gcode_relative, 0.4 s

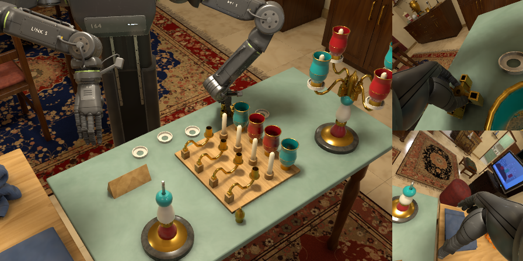R 575 -25 368, 0 0 -100, 100 0 0, 81, tips 13 -10 103, 18 89 104, 3 90 105, -11 90 102, -24 88 86. L 121 390 32, 5 20 -98, 98 -21 0, 9, tips 13 -24 104, 13 -55 105, 5 -37 55, -8 -34 50, -18 -33 45. Base. Camera 1412 151 1090, -74 6 -67, 9 100 -1

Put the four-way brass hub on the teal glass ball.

T2 G91 G1 X13.2 Y-16.3 Z42.4 A-0.1 B0.1 C6.2 S0.0
T2 M100 (thumb) -2.3 17.0 9.9
T2 M100 (index) -3.4 -14.8 9.4
T2 M100 (middle) 0.0 -1.0 -0.7
T2 M100 (ring) 0.1 -0.9 -0.9
